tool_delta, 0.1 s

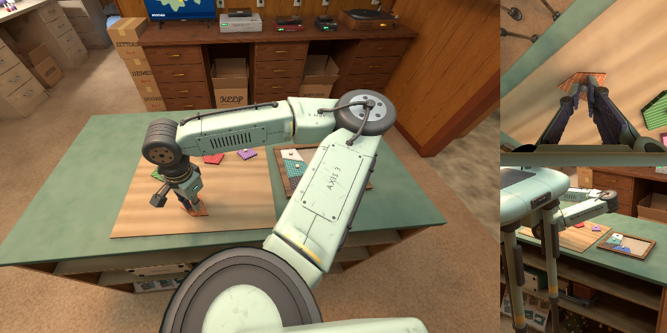R -165 502 267, 0 100 0, -84 0 54, 12. Base. Head -5 51. Camera 542, 0 78 63, 100 0 0

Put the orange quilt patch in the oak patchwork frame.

R500500491500500500499 E500500
